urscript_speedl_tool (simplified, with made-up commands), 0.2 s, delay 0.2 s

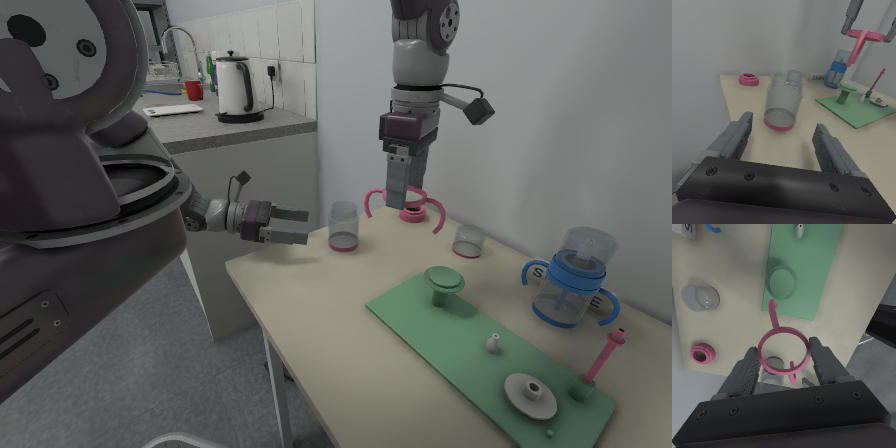R 112 203 450, 1 100 0, -53 1 -85, 69. L -71 342 573, 98 18 7, 7 -1 -100, 84. Base. Camera 399, 0 51 86, 100 0 0

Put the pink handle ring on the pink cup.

right: speedl(in_tool([-0.167, -0.131, 0.063, 0.01, 0.00, -0.73]), a=5)
right: rq_move(92)
left: speedl(in_tool([0.000, 0.000, 0.000, 0.00, 0.00, 0.00]), a=5)
left: rq_move(27)
set_base([0.000, 0.000, 0.00])
